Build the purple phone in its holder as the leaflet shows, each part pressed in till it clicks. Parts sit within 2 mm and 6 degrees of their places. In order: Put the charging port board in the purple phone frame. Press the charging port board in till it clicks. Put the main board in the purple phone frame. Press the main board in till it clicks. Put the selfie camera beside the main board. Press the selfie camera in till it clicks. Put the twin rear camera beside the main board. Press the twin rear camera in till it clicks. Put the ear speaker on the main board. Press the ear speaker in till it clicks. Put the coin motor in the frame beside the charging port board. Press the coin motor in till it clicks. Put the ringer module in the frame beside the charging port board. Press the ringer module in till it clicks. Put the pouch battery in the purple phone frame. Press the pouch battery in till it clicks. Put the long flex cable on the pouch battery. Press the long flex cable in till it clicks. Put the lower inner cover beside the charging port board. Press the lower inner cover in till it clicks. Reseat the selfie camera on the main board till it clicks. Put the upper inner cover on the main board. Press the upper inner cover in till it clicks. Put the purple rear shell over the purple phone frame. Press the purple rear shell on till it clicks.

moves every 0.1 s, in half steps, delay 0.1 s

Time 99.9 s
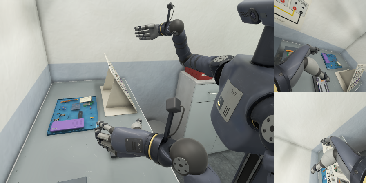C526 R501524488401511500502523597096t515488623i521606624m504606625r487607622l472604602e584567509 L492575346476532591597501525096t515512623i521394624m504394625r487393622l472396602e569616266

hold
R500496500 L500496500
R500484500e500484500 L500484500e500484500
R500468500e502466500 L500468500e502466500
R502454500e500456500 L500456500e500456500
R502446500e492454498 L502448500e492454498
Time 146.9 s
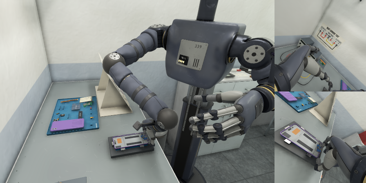C526 R519628390499600505469495595029t516517607i516577608m506544574r490540566l478539559e479551413 L539548329412532534536501593096t515512623i521394624m504394625r487393622l472396602e649587353

hold
R496504496
R495510494
R495512492
R495510492
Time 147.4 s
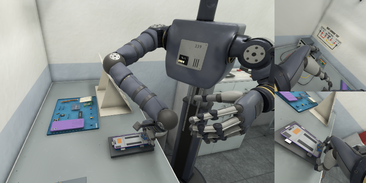C526 R518630389499600505469495595029t516517607i516577608m506544574r490540566l478539559e480552413 L539548329412532534536501593096t515512623i521394624m504394625r487393622l472396602e649587353

R497508494
R498508498e502514504
R500512500e501518506
R500516500i500499500
R500520500
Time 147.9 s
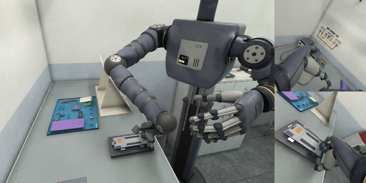C526 R518631388498600506469494595029t516517607i516577606m506544574r490540566l478539559e481554413 L539548329412532534536501593096t515512623i521394624m504394625r487393622l472396602e649587353

R500524498e503522506
R500526498i499500504e503524506
R498526498i499500506
hold
Ri499501509
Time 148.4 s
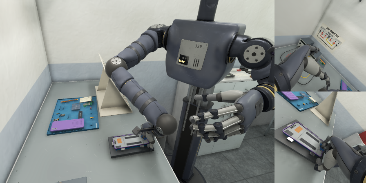C526 R518632389498600507469493595028t516517607i517576602m506544574r490540566l478539559e481556414 L539548330412532534536501593096t515512623i521394624m504394625r487393622l472396602e649587353

hold
Ri498502510
Ri498502510
R500528496
hold
R500532496
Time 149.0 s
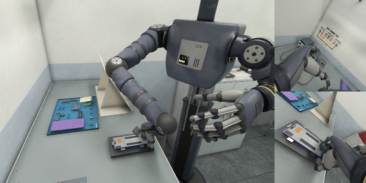C526 R518632389497600507469492595028t516517607i517576604m506544574r490540566l479539559e481556413 L539548330412532534536501593096t515512623i521394624m504394625r487393622l472396602e649587353

R500536496
hold
R500536496
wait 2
R500530496
R500522496i499501510
R500510496i499501509
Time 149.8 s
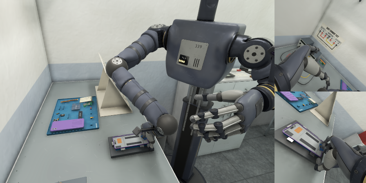C526 R518632389497600508469492595028t516517607i517576605m506544574r490540566l478539559e481556413 L539548330412532534536501593096t515512623i521394624m504394625r487393622l472396602e649587353

R500502496
R500500498
R500498500i499502504
R500500500i499502502
Ri499502500
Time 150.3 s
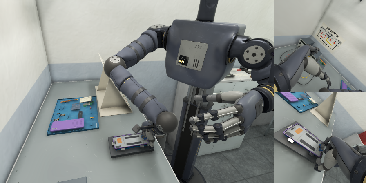C526 R518629388498600506469494595028t516517607i515576613m506544574r490540566l478539559e480554414 L539548329412532534536501593096t515512623i521394624m504394625r487393622l472396602e649587353

Ri500502499
Ri500502498
R502500502t500498500i499505499
R504498502i500505498
R506494503i500501497
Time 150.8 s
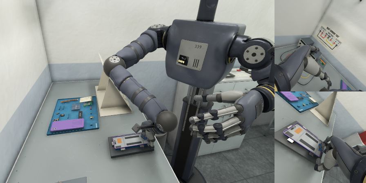C526 R518630388499600505469495595032t516515607i515581610m506544574r490540566l478539559e480554414 L539548329412532534536501593096t515512623i521394624m504394625r487393622l472396602e649587353

R508492503i501498497
R508492501
hold
R502500500
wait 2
R495502508t500504499i500495500
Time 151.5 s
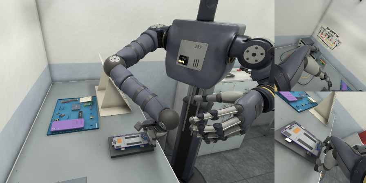C526 R520628388499600505469495595031t516515607i516579608m506544574r490540566l478539559e480554413 L539548329412532534536501593096t515512623i521394624m504394625r487393622l472396602e649587353

R492504517496500500500t501505499
R488506527492500497500i501495500
R483508533492500497500t501505500i501495500
R483508535492500497500i500495500
R485508533492500497500
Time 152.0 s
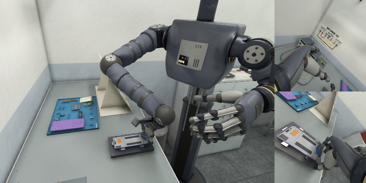C526 R517630394500600500469500595022t517521606i517572608m506544574r490540566l479539559e473554420 L538548329412532534536501593096t515512623i521394624m504394625r487393622l472396602e649587353

R488506527492500497500i500498500
R490506521t500501500
R493506509498500500500
R498506502t500501499i500498499m500500499r500500499
R500510500t500501500i500501500m500499500r500500501
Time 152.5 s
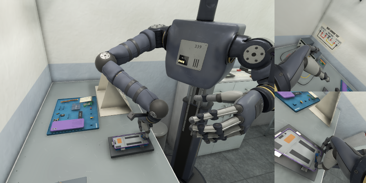C526 R514631399501600495469505595018t516524606i517569608m506544574r490540566l479539559e469553424 L539548329412532534536501593096t515512623i521394624m504394625r487393622l472396602e649587353

R500514502i500501500m500500501r500500501
R500518502t501500502m500500501
R500522504
R500528504
R497532506t500498504r500500499
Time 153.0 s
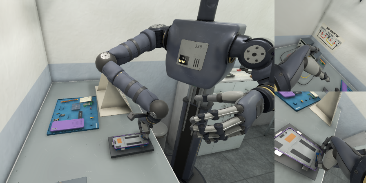C526 R515632399502600493469507595015t517526603i517570607m506544575r490540567l479539559e469554424 L539548329412532534536501593096t515512623i521394624m504394625r487393622l472396602e649587353

R497532508
R497534508t500496507
hold
Rt500495508
Rt500494509
R497534510t500493509
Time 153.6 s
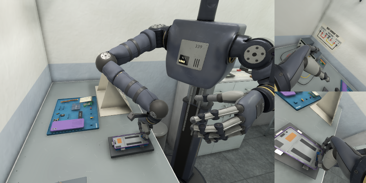C526 R515632398502600492469508595014t517527602i517570607m506544575r490540566l479539559e469554425 L539548329412532534536501593096t515512623i521394624m504394625r487393622l472396602e649587353

Rt500493510
R497528508t500492510
R497522508
R499512506t501492509
R500504504
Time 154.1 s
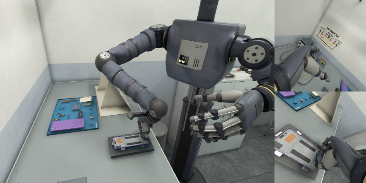C526 R514631399502600493469507595018t517524607i517570607m506544575r490540566l479539559e468553425 L539548330412532534536501593096t515512623i521394624m504394625r487393622l472396602e649587353

R500500502
R500498500
R502500498
Rt501496501
Rt500497500
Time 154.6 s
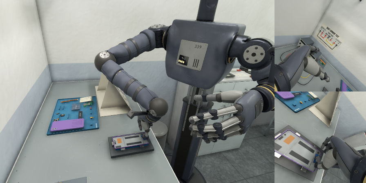C526 R514630400502600494469506595020t518522611i517570607m506544575r490540566l479539559e468553425 L539548329412532534536501593096t515512623i521394624m504394625r487393622l472396602e649587353

R500504498
Rt499498500
Rt499498500
hold
Rt499499499
Rt499500499
Rt499501498
hold
Rt500502498i500499500
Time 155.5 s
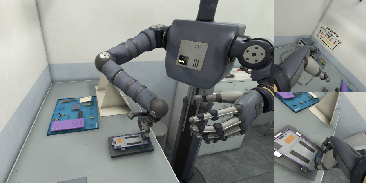C526 R514630399501600495469505595020t516521608i517570607m506544575r490540566l479539559e469553424 L539548329412532534536501593096t515512623i521394624m504394625r487393622l472396602e649587353

R500496502500492500500t500503499m500500499
R500490502500480500500t501505498i501496499m500500497r500500498l500501498
R500488500500462500500t500502499i500499500m500500499r500501500l501500500
R500488498502446500500t500503499i500497499m500500499r500500499l501500499
R500490498502436502500t500500501i499502501m500500502r500500501l500500501
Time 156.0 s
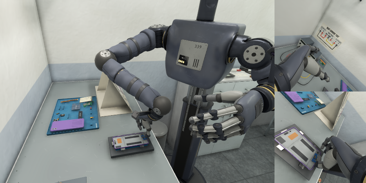C526 R514628400503600496445505583015t517525606i517567607m506544573r490541565l479539559e470550421 L538548329412532534536501593096t515512623i521394624m504394625r487393622l472396602e649587353

R498494496502430502500l500500501
R500498496502428502500r500500501
R500498496502428502500
R500500496502426502500
R501500494500426504500
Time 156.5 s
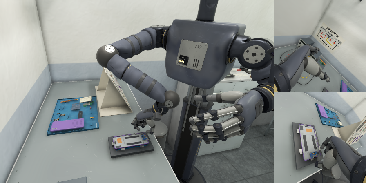C526 R514627399502600500404502529016t517525607i517569608m506544574r490540566l479539560e473542416 L539548329412532534536501593096t515512623i521394624m504394625r487393622l472396602e649587353

R501500494500430504500
R501500494500434502500e496484502
R500502496500446502500e485510517
R500506498500462502500e482522521
R500506500500478500500
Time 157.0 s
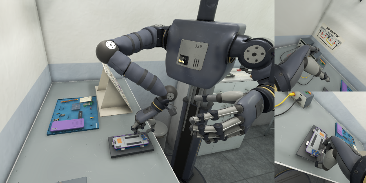C526 R514627397500600500403500474016t517525607i517569608m506544574r490540566l479539560e472541417 L539548329412532534536501593096t515512623i521394624m504394625r487393622l472396602e649587353

hold
R500500498500498500500
hold
hold
R500502496
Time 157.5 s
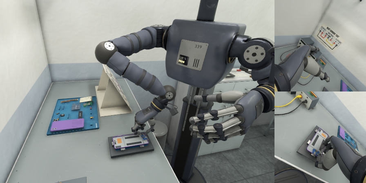C526 R514628397500600501404500470016t517525607i517569608m506544574r490540566l479539560e471541417 L539548329412532534536501593096t515512623i521394624m504394625r487393622l472396602e649587353

R503506490
R503512488
R503518492498500500500
R502516496
R502512500
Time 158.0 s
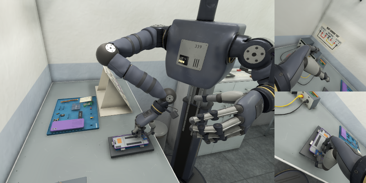C526 R515631395500600500404500470016t517525607i517569608m506544574r490540566l479539560e473543416 L539548329412532534536501593096t515512623i521394624m504394625r487393622l472396602e649587353

hold
R500502500
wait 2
Rt500501500i500499500
Rt501505500i501495500
hold
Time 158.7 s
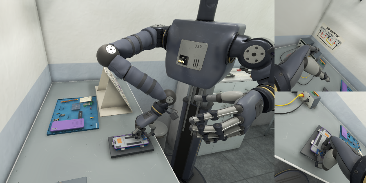C526 R515632395500600500404500470014t517526607i517568608m506544574r490540566l479539560e473543416 L539548329412532534536501593096t515512623i521394624m504394625r487393622l472396602e649587353

Ri501495500
Rt500498500i501495500
Rt500497499i500495500
Rt500498499i500499499
Rt500502499i500498498m500500498r500500498l500500499
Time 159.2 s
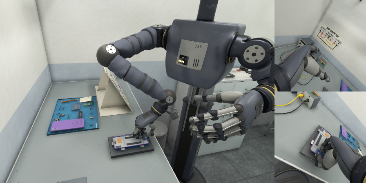C526 R515632395500600500404500470011t517527606i518562608m506544574r490540566l479539560e473543416 L538549329412532534536501593096t515512623i521394624m504394625r487393622l472396602e649587353

Rt500503499i500498498m500500497r500500497l500500497
Rt500503499i500497499m500500497l501500497
R500500502m500500497r500500497
Rm500500497r500500497l501501498
Rm500500497l500501498
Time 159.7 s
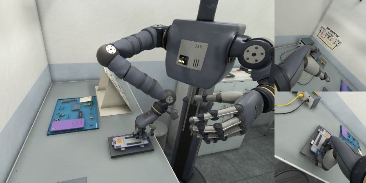C526 R515632395500600500404500470009t517529606i518563608m506544570r490540562l479539556e473543416 L539548329412532534536501593096t515512623i521394624m504394625r487393622l472396602e649587353

Rm500500497r500501498
R500498500
R500494500i501496498m500500498r500501498l500501499
R500488500
R500486502t500503499i501496499
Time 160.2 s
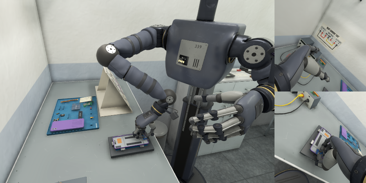C526 R515631395500600500404500470007t517530606i518560607m506544567r490541559l479541554e473543416 L538548329412532534536501593096t515512623i521394624m504394625r487393622l472396602e649587353

R500486502i500498500e494496505
R500490500t500501501i500500501m500500506r500499505l501498504
Rt500504501i500496501m500500508r500499507l500498506
Rt500504501
Rt500504500
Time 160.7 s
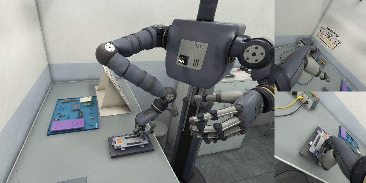C526 R515629395500600500404500470000t518534607i519556608m506543574r490540566l478539559e472542417 L538548329412532534536501593096t515512623i521394624m504394625r487393622l472396602e649587353

Rt500504500i501495500
hold
Rt500503500
Rt500495500i499509500
R500498502t500487501i498517500
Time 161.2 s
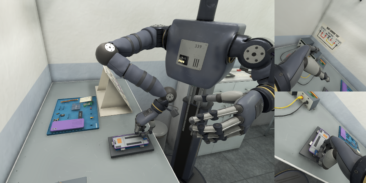C526 R515629395500600500404500470000t518537607i519553608m506544574r490540566l478539560e472542417 L539548329412532534536501593096t515512623i521394624m504394625r487393622l472396602e649587353

R500496504
R497494508
R497494508t499498499i499503500
R497494508
hold
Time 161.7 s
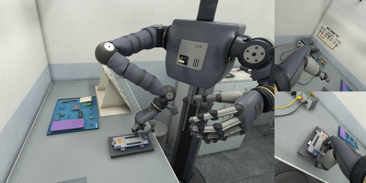C526 R514627396500600500404500470016t517525607i517569608m506544574r490540566l478539560e471541418 L539548329412532534536501593096t515512623i521394624m504394625r487393622l472396602e649587353

R500498502
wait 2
R500500500500502500500t500501500i500499500
R500498500500510500500t501505500i501495500
R502496498500522500500
R502496496500540502500i501495500
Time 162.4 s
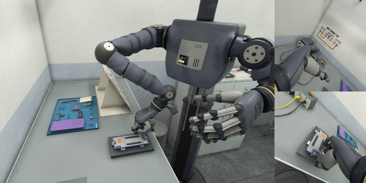C526 R514627397500600500403500476012t517528607i517566608m506544574r490540566l478539560e471542418 L538548329412532534536501593096t515512623i521394624m504394625r487393622l472396602e649587353

R504498496500556502500i500496500
R504500496500564502500t500501500
R502500496502568502500t500502500e515524493
R502500496502570502500t500499500e515504487
R504500496500570502500t500501499i500496499m500500499r500500499l501500499e515490483
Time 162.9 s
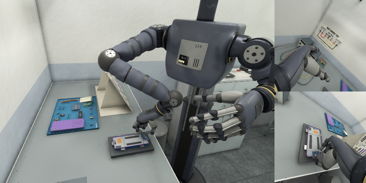C526 R515626395498600501407498538006t518532607i518562608m506544574r490540566l478539560e475549416 L538548329412532534536501593096t515512623i521394624m504394625r487393622l472396602e649587353

R502502496500568502500t500501500i500499500m499500500r499500500l501500500
R503504494502568500500t500502499i500498499e504502496
R502508496502566500500t500501500i500501500m500500501r500500501e500496498
R500510496500560500500i500501500e498506504
R500512498502546500500
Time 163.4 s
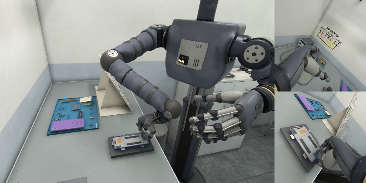C526 R516628394498600503443496582004t517533606i518560608m506543574r490540566l479539560e476549415 L538549329412532534536501593096t515512623i521394624m504394625r487393622l472396602e649587353

R500510500502532500500
R500510500500516500500
R500512500
R500510502
R500508502500500500500
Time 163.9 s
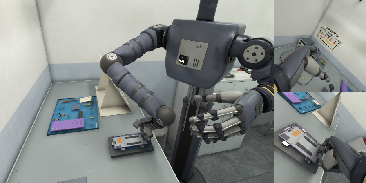C526 R516631394498600504461496592004t517533606i518561608m506544575r490540566l479539560e476552416 L539548329412532534536501593096t515512623i521394624m504394625r487393622l472396602e649587353

R500504500500506500500
R500502500500510500500
R500502500500512500500t500500501
R500502500500512500500
R500504500500512500500
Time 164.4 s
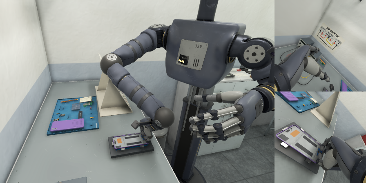C526 R516631394498600504468495595004t517533606i518561607m506544575r490540566l479539560e476553417 L539548329412532534536501593096t515512623i521394624m504394625r487393622l472396602e649587353

R500504500500512500500
R500504500500514500500
R500504500500512498500
Rt501499502i499501501
R500504500500502500500
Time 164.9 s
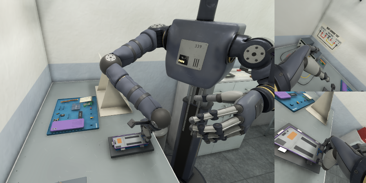C526 R516631394499600504478496598003t517534606i518561607m506544575r490540566l479539560e475554418 L539548329412532534536501593096t515512623i521394624m504394625r487393622l472396602e649587353

Rt501498502
hold
Rt502493501i499505501
R502502500t501487502i498511501
R504500500t501486502i498512501
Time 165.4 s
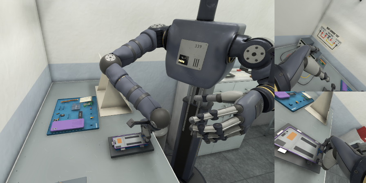C526 R516631394499600504479496598009t518530606i518564608m506544575r490540566l479539560e475554418 L539548329412532534536501593096t515512623i521394624m504394625r487393622l472396602e649587353

R508496503t500489501i498510500
R508494503t500497500i500502500
R508492501t499503499i500497500
R506494501t499505499i501496500
hold
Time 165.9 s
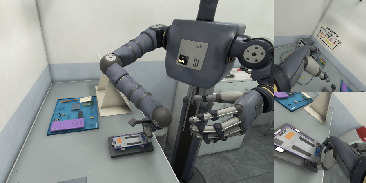C526 R518630395499600504479496598019t517523607i517570608m506544575r490540566l479539560e475553417 L539548329412532534536501593096t515512623i521394624m504394625r487393622l472396602e649587353

hold
hold
R497500506498500500500
R493500513494500499500
R488502519490500497500
R486504525490500497500
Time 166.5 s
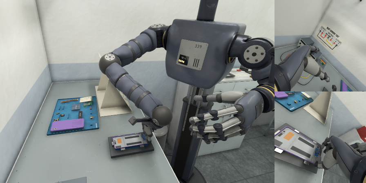C526 R517630397500600500479500598016t517525606i517569608m506544575r490540566l479539560e472553420 L539548329412532534536501593096t515512623i521394624m504394625r487393622l472396602e649587353

R488504521490500497500
R493502515492500497500
R495504508
R498506502
R500510500
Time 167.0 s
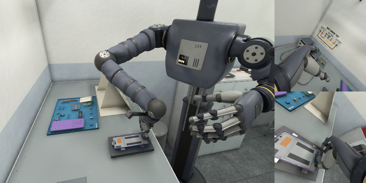C526 R515631400502600495479506598016t517525606i517569608m506544575r490540566l479539560e468552425 L539548329412532534536501593096t515512623i521394624m504394625r487393622l472396602e649587353

R500514500
R500518502t500499500
R500522502t500500501
R500524502t500499502
R500524504
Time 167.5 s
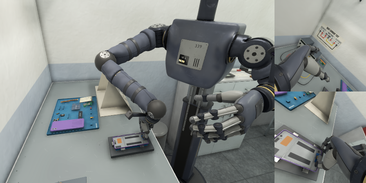C526 R515632399502600493479507597015t517526602i517569608m506544575r490540566l479539560e468553425 L539548329412532534536501593096t515512623i521394624m504394625r487393622l472396602e649587353

Rt501498505
Rt501497506
Rt501496506
Rt500496507
Rt500495507
R497518506
R499512506t500495507
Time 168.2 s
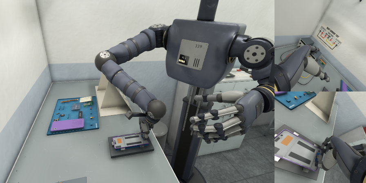C526 R515632399502600493479508597015t517526603i517569608m506544575r490540566l479539560e468553425 L539548329412532534536501593096t515512623i521394624m504394625r487393622l472396602e649587353

R500506504t501495507
R500498502
R500496500504500502500t501495505
R500494500
Rt500497502
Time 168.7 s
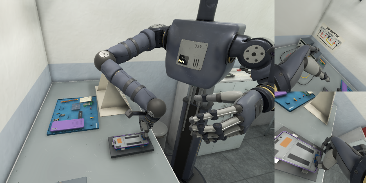C526 R515630400501600494479506598019t518522610i517569608m506544575r490540566l479539560e468552425 L539548329412532534536501593096t515512623i521394624m504394625r487393622l472396602e649587353

Rt500499500
Rt500500499
Rt500501499
Rt500502498
R504496500t500503498
R508494501t500502498
R508492503
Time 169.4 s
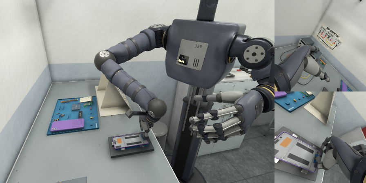C526 R515629400501600495479505598018t518524608i517569608m506544575r490540566l479539560e468552424 L539548329412532534536501593096t515512623i521394624m504394625r487393622l472396602e649587353

R508494503t499501499
R506496503
hold
hold
hold
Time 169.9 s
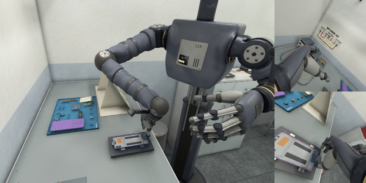C526 R517628401501600495479505598016t517525606i517569608m506544575r490540566l479539560e468551424 L539548329412532534536501593096t515512623i521394624m504394625r487393622l472396602e649587353

R499502494502496500500t501504500i500495500
R497504486506492501500
R498506480508490503500i500495500
R498508476510488503500t500502500i500495500
R498506478510488503500t500502500
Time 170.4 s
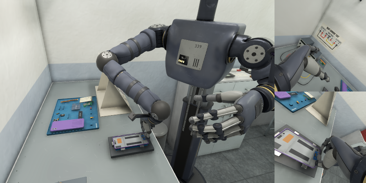C526 R516629397500600501472499596009t518529607i518564608m506544575r490540566l479539560e473552419 L539548329412532534536501593096t515512623i521394624m504394625r487393622l472396602e649587353

R497506484506490503500t500502500i500497500
R499506494t500503500
R500508498t500500499i500498499m500500499r500500499
R500508500500500500500t500502499i501496498m500500497r500500497l500500498
Rt500499499i500499499m499500500r500500499l500500499
